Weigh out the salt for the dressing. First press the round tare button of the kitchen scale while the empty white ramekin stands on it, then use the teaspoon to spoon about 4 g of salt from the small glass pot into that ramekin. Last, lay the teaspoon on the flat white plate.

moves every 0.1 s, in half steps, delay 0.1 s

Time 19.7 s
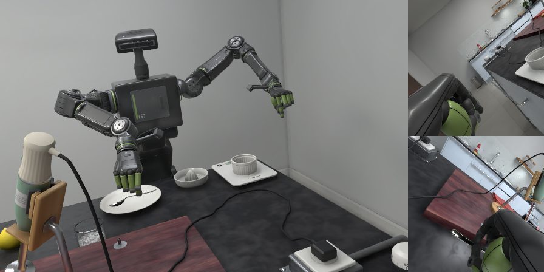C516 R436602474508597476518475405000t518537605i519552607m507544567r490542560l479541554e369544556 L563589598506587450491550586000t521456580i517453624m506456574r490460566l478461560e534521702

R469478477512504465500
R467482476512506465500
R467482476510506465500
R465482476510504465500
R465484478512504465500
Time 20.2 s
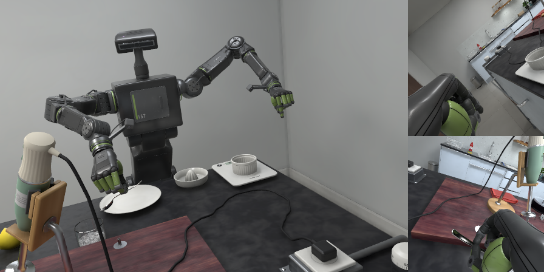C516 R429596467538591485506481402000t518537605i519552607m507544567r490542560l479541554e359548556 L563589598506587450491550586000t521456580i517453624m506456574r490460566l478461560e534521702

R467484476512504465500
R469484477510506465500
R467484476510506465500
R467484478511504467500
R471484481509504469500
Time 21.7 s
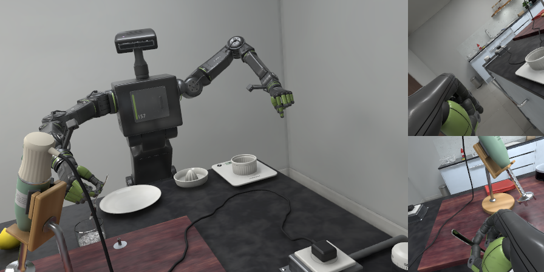C516 R417590457578562494494498400000t517537605i519552607m507544567r490542560l479541554e354562556 L563589598506587450491550586000t521456580i517453624m506456574r490460566l478461560e534521702

R493532503500500490500
R493536503498500488500
R494534501498500488500
R491530503500500490500
R493524503499500492500
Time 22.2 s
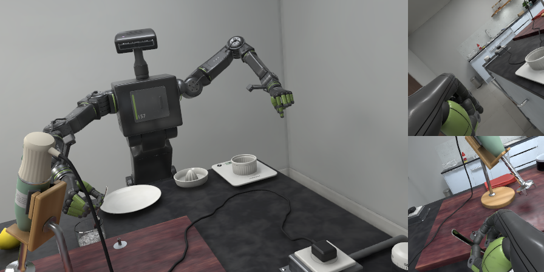C516 R416599457584554494493498400000t517537605i519552607m507544567r490542560l479541554e353570557 L563589598506587450491550586000t521456580i517453624m506456574r490460566l478461560e534521702

R493518503
R495512503500500498500
hold
R498500502
hold
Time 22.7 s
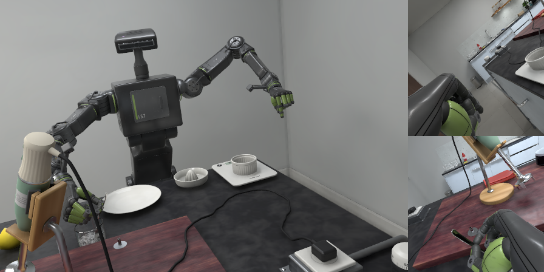C516 R415603457585552494493499400000t517537605i519552607m507544567r490542560l479541554e353574558 L563589598506587450491550586000t521456580i517453624m506456574r490460566l478461560e534521702

hold
hold
hold
hold
R499496504
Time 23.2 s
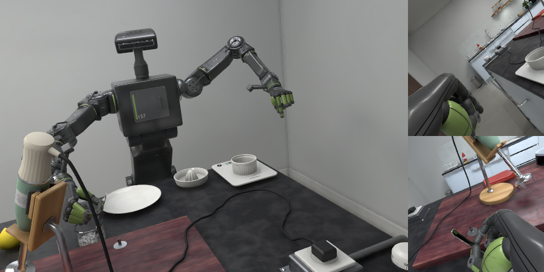C516 R415603457585552494493499400000t517537605i519552607m507544567r490542560l479541554e354574558 L563589598506587450491550586000t521456580i517453624m506456574r490460566l478461560e534521702

hold
hold
R498498502
Rt501502499i500499500
hold
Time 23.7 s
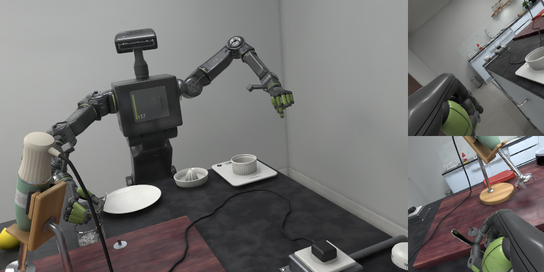C516 R416603457585552494493499400000t517537605i519552607m507544567r490542560l479541554e353574558 L563589598506587450491550586000t521456580i517453624m506456574r490460566l478461560e534521702

R500498502500500502500
R500500502499500506500
R500500502498500512500
R502502502499500518500
R502502502499502520500
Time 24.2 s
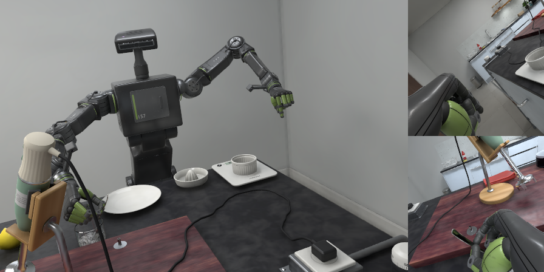C516 R416604457582557493494498400000t518537605i519552608m507544567r490542560l479541554e353573557 L563589598506587450491550586000t521456580i517453624m506456574r490460566l478461560e534521702

R504502503499500520500
R502502502501500520500
R502502502501500520500
R499504504499500520500
R497506504499500520500
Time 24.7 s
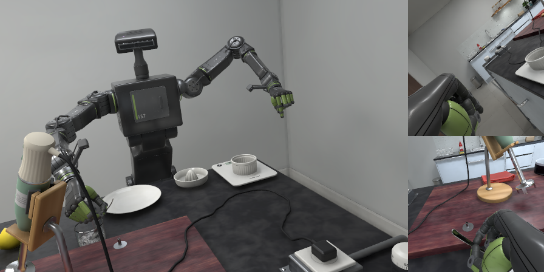C516 R417606457569572493494496400000t518537605i519552608m507544567r490542560l479541554e355568556 L563589598506587450491550586000t521456580i517453624m506456574r490460566l478461560e534521702

R496506501499500520500
R496506501499500520500
R495508503499500520500
R493506503499500518500
R491508503499500518500
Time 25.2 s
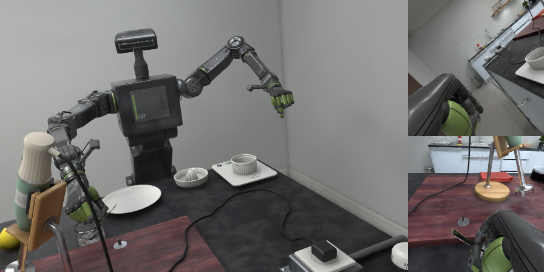C516 R416609458555583492495494400000t518537605i519552608m507544567r490542560l479541554e358564555 L563589598506587450491550586000t521456580i517453624m506456574r490460566l478461560e534521702

R492506501499500518500
R494504501499500516500
R498502502500500514500
R502498502499500516500
R506494503499500518500
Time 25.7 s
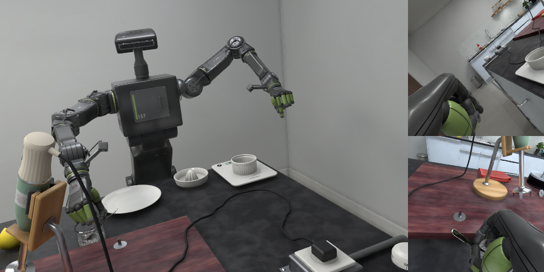C516 R414611457541591492496493400000t518537605i519552608m507544567r490542560l479541554e362561555 L563589598506587450491550586000t521456580i517453624m506456574r490460566l478461560e534521702

R507492505499498518500
R505494507499494518500
R505494507497492518500
R505494507497490516500
R507494509497488516500
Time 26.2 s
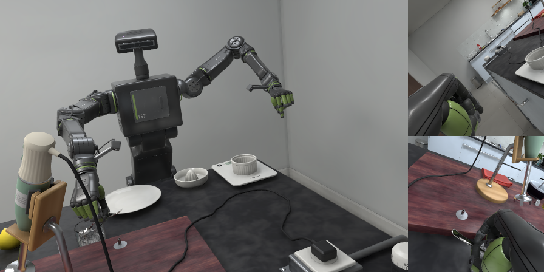C516 R416610458525596491502491400000t518537605i519552608m507544567r490542560l479541554e367558555 L563589598506587450491550586000t521456580i517453624m506456574r490460566l478461560e534521702

R505494509497488516500
R503494509497488516500
R505494509497488516500
R505494509497486516500
R502494511497486516500
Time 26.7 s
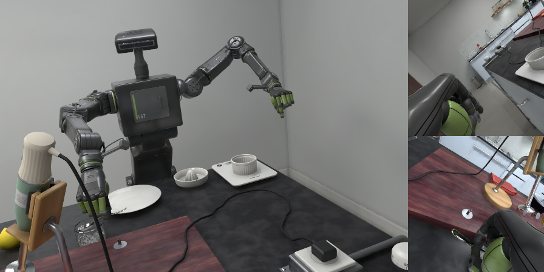C516 R417609460511599491515490402000t518537605i519552608m507544567r490542560l479541554e370557555 L563589598506587450491550586000t521456580i517453624m506456574r490460566l478461560e534521702

R500494510495486517500
R500494510493486517500
R500494512495486517500
R500492512495486517500
R500492512493484519500
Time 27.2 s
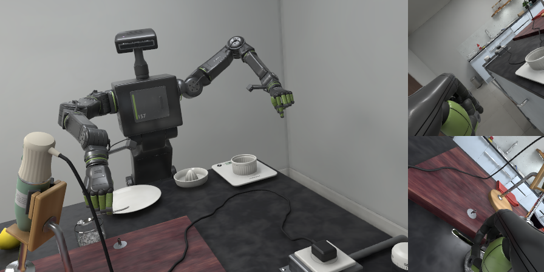C516 R418608462496599487530489405000t518537605i519552608m507544567r490542560l479541554e370554555 L563589598506587450491550586000t521456580i517453624m506456574r490460566l478461560e534521702

R498492512490484523500
R498492514488482524500e493478503
R498492514486482524500e491478503
R496492513486482522500e491478503
R496494513488482522500
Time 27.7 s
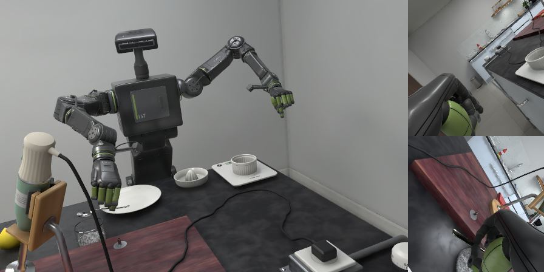C516 R418606465478594474547488413000t518537605i519552608m507544567r490542560l479541554e367549555 L563589598506587450491550586000t521456580i517453624m506456574r490460566l478461560e534521702

R496494512491486519500
R497496508494492511500
R497498506497496506500
hold
hold
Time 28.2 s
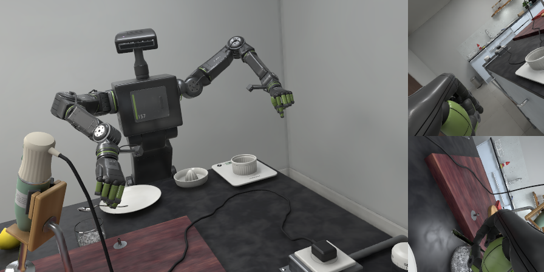C516 R417605466469589466557489418000t518537605i519552608m507544567r490542560l479541554e366545556 L563589598506587450491550586000t521456580i517453624m506456574r490460566l478461560e534521702

hold
hold
hold
hold
hold
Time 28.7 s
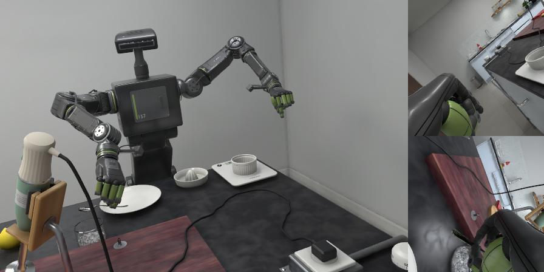C516 R417605466469589466557489418000t518537605i519552608m507544567r490542560l479541554e366545556 L563589598506587450491550586000t521456580i517453624m506456574r490460566l478461560e534521702

R503498505
R508496511500498500500
R517496521500494500500
R526496529500492498500
R540494539500490498500
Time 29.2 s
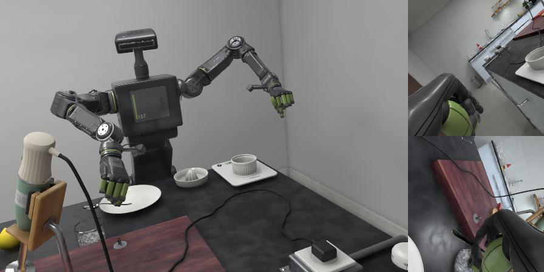C516 R420605469470589466559489420000t518537605i519552608m507544567r490542560l479541554e366545556 L563589598506587450491550586000t521456580i517453624m506456574r490460566l478461560e534521702

R549494547502490498500
R558494554502488500500
R561494559502486500500
R563494561502484498500
R563496561502484498500
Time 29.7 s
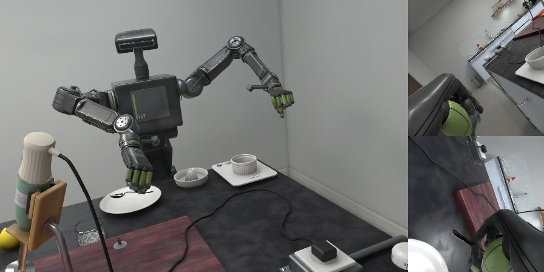C516 R436604483475590464568489427000t518537605i519552608m507544567r490542560l479541554e368541557 L564589598506587450491550586000t521456580i517453624m506456574r490460566l478461560e534521702

R563494559502484498500
R563492559502484498500
R563494559502484498500
R563494559500486498500
R563494559500486498500
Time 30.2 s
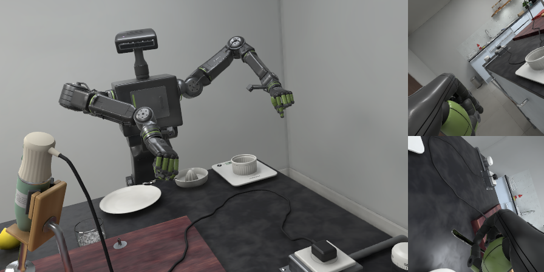C516 R455603499482591462578490438000t518537605i519552608m507544567r490542560l479541554e374539558 L563589598506587450491550586000t521456580i517453624m506456574r490460566l478461560e534521702

R563494561502484500500
R563494561502484500500
R563494559502484498500t501503498e545492509
R563494559502486498500
R563494559500486498500
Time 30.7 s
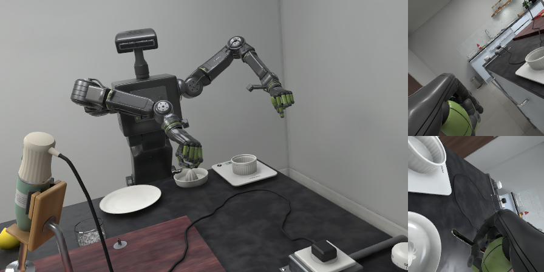C516 R473602515488591461586490450000t518537605i519552608m507544567r490542560l479541554e384537560 L563589598506587450491550586000t521456580i517453624m506456574r490460566l478461560e534521702

R563494561500484498500
R561494559502484498500
R563494559502484498500
R563494559502484498500
R565494559500486498500e550518516
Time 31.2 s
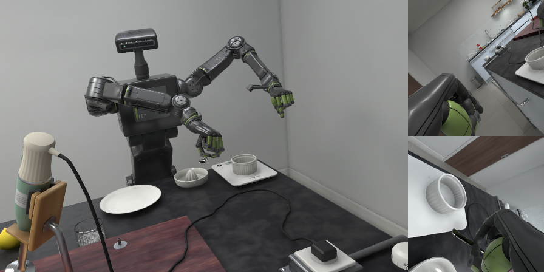C516 R492601531494592461592490463000t518537605i519552608m507544567r490542560l479541554e396537563 L563589598506587450491550586000t521456580i517453624m506456574r490460566l478461560e534521702

R565494559500486498500e545538511
R563494561502484498500e543558507
R561492559500484498500e545560511
R558492554500486498500e548556518
R553494549500486498500e547548522
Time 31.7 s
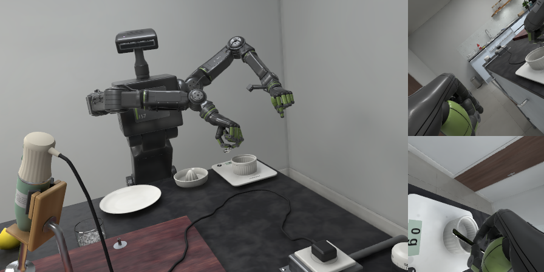C516 R510600547500592462596489476000t518537605i519552608m507544567r490542560l479541554e408547566 L563589598506587450491550586000t521456580i517453624m506456574r490460566l478461560e534521702

R542496541500488498500e541526523
R531496531500492498500e533510522
R521494522e525502518
R510496514500496500500e516502513
R503496507e509502508
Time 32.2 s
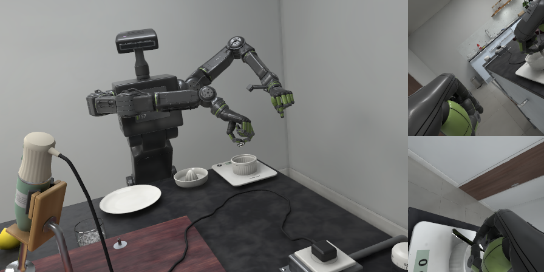C516 R520599556504593463598489483000t518537605i519552608m507544567r490542560l479541554e417554571 L563589598506587450491550586000t521456580i517453624m506456574r490460566l478461560e534521702

Re506506503
hold
hold
hold
hold
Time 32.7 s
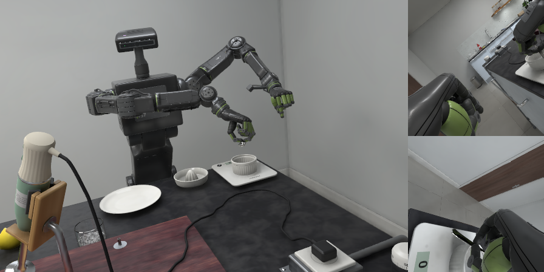C516 R521600556504593463598489484000t518537605i519552608m507544567r490542560l479541554e417554572 L563589598506587450491550586000t521456580i517453624m506456574r490460566l478461560e534521702

R494496501
R494496501
hold
hold
R500498500504504499500
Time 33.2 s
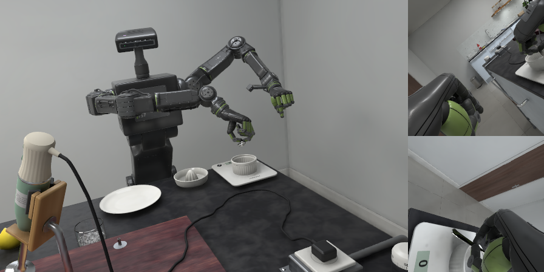C516 R520599556504593463598489484000t518537605i519552608m507544567r490542560l479541554e417554571 L563589598506587450491550586000t521456580i517453624m506456574r490460566l478461560e534521703

R500500500513506496500
R502502498521508493500
R505502495528512492500
R507504495530514491500
R509506495532514489500
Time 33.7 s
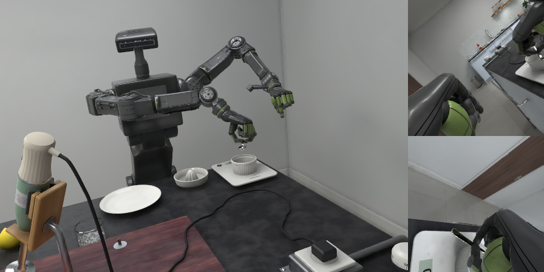C516 R522600556506598479596489474000t518537605i519552608m507544567r490542560l479541554e418557572 L563589598506587450491550586000t521456580i517453624m506456574r490460566l478461560e534521702

R507504495532514489500e507512505
R505502495530516489500
R503494492530516489500
R502492490531516487500e502506500
R500490488529516484500e495498495
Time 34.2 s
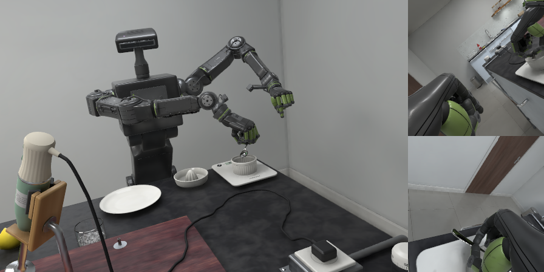C516 R525601555516598508590489457000t518537605i519552608m507544567r490542560l479541554e419560572 L563589598506587450491550586000t521456580i517453624m506456574r490460566l478461560e534521702

R498488488527516484500e493500493
R500486490527516484500
R500490488529518484500
R500490490529516484500
R496490489527512484500e491506492
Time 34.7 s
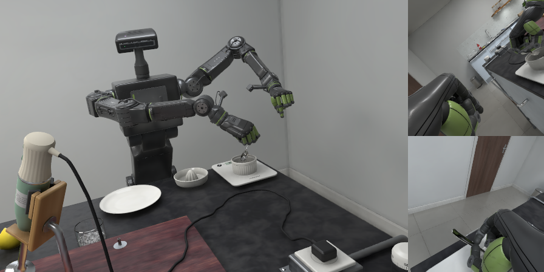C516 R526599552533590530580491441000t518537605i519552608m507544567r490542560l479541554e416562570 L563589598506587450491550586000t521456580i517453624m506456574r490460566l478461560e534521702

R492490489523510485500
R490490488521508485500
R491490492521506485500
R489490490519504485500e487510492
R491490492519504485500
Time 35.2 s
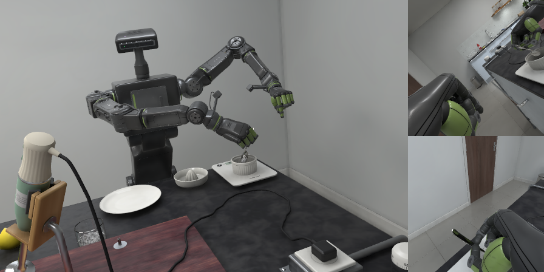C516 R526596549547576545574493433000t518537605i519552608m507544567r490542560l479541554e411565567 L563589598506587450491550586000t521456580i517453624m506456574r490460566l478461560e534521702

R489490490519506483500
R489490492521506483500
R489488490519504485500e488512496
R493484495514504490500
R496476497507502495500
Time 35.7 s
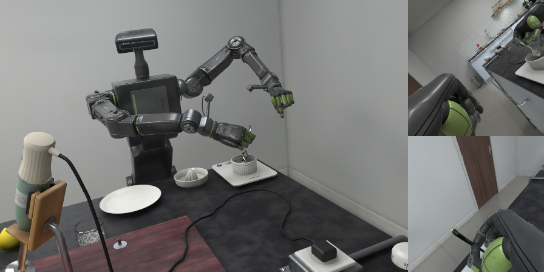C516 R524593547559560554570495429000t518537605i519552608m507544567r490542560l479541554e406569565 L563589598506587450491550586000t521456580i517453624m506456574r490460566l478461560e534521702

R501462508495498503500
R506450515484496514500
R504454515481496515500
R501468508486496510500
R499484504493498505500
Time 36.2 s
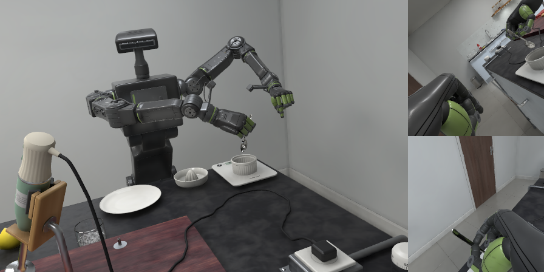C516 R525584548554568550572494431000t518537605i519552608m507544567r490542560l479541554e408560565 L564589598506587450491550586000t521456580i517453624m506456574r490460566l478461560e534521702

R498492502
hold
hold
R490498498498500502500
R483500493493500505500
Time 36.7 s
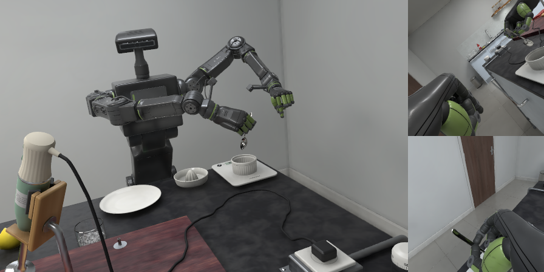C516 R525583548552570549572494431000t518537605i519552608m507544567r490542560l479541554e409558566 L563589598506587450491550586000t521456580i517453624m506456574r490460566l478461560e534521702

R470502485488502510500
R457504477484504514500
R444506469479508517500
R435508461479510517500
R429506452484512514500
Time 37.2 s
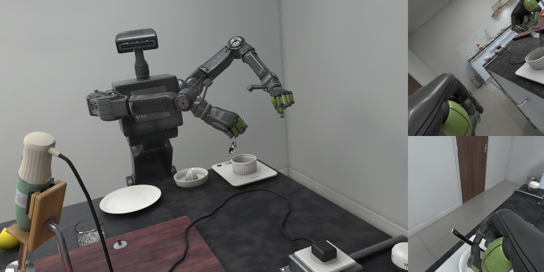C516 R515585541545582536570493429000t518537605i519552608m507544567r490542560l479541554e402553563 L563589598506587450491550586000t521456580i517453624m506456574r490460566l478461560e534521702

R424504443488514510500
R421502436495518505500
R420500434500520502500
R420500434500520500500e443488489
R420500434500520500500
